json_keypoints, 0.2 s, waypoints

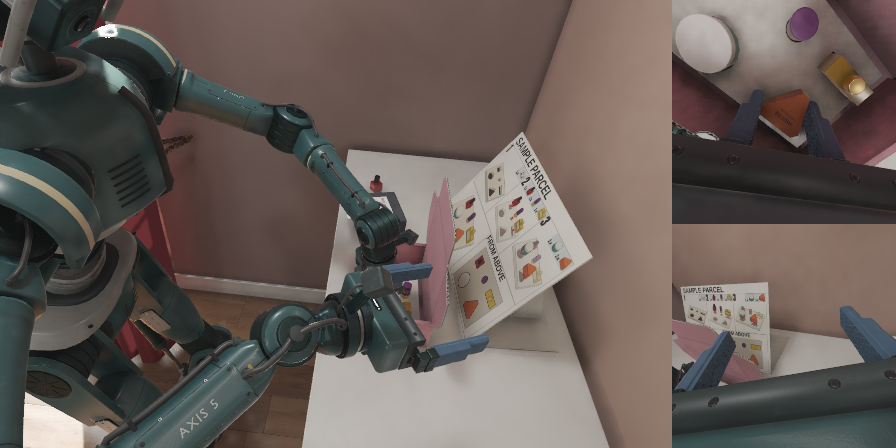R 557 -250 339, 92 34 -17, 35 -94 0, 110. L 532 11 36, 12 5 -99, 39 -92 0, 43. Base. Camera 390 -603 764, 5 76 -65, 100 -3 5
{"right": {"points": [445.7, -291.5, 359.0, 533.9, -189.4, 338.5, 579.2, -311.3, 339.1]}, "left": {"points": [518.0, 5.5, 154.7, 544.2, -18.1, 35.7, 519.9, 39.8, 35.5]}, "base": [0.0, 0.0, 0.000]}

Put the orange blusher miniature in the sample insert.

{"left": {"points": [518.0, 5.4, 154.6, 547.0, -25.1, 35.7, 516.9, 46.7, 35.4]}}
